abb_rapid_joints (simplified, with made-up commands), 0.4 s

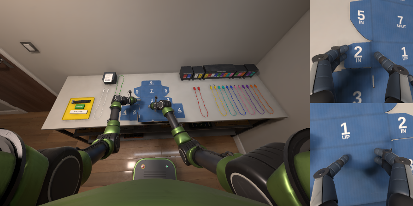R joints -20 11 74 34 -53 85, 608 -9 822, 48 -5 -87, 1 -100 7, 60, tips 0 -39 145, 12 38 146, -12 38 146. L joints 8 17 63 59 -67 50, 672 182 830, 57 -14 -81, -5 -99 14, 62, tips 0 39 146, 12 -38 147, -12 -42 147. Torso joints 704. Base. Head 0 58. Camera 96 1 1696, 53 0 -85, 0 -100 0
T_ROB_R: MoveAbsJ [-19.7,11.4,74.0,33.8,-53.3,84.8], v10, fine, tool0;
T_ROB_R: g_MoveTo 59.6;
T_ROB_R: Set_thumb [0.0,-38.9,145.3];
T_ROB_R: Set_index [11.5,37.7,146.5];
T_ROB_R: Set_middle [-11.5,38.0,146.2];
T_ROB_L: MoveAbsJ [7.6,16.7,63.1,59.1,-67.2,49.9], v10, fine, tool0;
T_ROB_L: g_MoveTo 62.1;
T_ROB_L: Set_thumb [0.0,39.1,146.0];
T_ROB_L: Set_index [11.5,-37.7,146.5];
T_ROB_L: Set_middle [-11.5,-42.4,146.7];
Set_torso [704.1];
Set_base [0.0,0.0,0.0];
Set_head [0.0,58.0];

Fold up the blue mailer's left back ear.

T_ROB_R: MoveAbsJ [-19.4,12.1,70.5,35.4,-51.8,82.5], v40, fine, tool0;
T_ROB_R: g_MoveTo 64.7;
T_ROB_R: Set_thumb [0.0,-42.8,147.3];
T_ROB_R: Set_index [11.5,38.4,146.5];
T_ROB_R: Set_middle [-11.5,39.7,148.3];
T_ROB_L: MoveAbsJ [6.3,15.6,70.0,57.4,-69.4,56.0], v80, fine, tool0;
T_ROB_L: g_MoveTo 48.1;
T_ROB_L: Set_thumb [0.0,38.4,145.9];
T_ROB_L: Set_middle [-11.5,-35.1,146.8];
Set_torso [703.0];
Set_base [-0.1,-0.1,0.0];
Set_head [0.1,57.9];
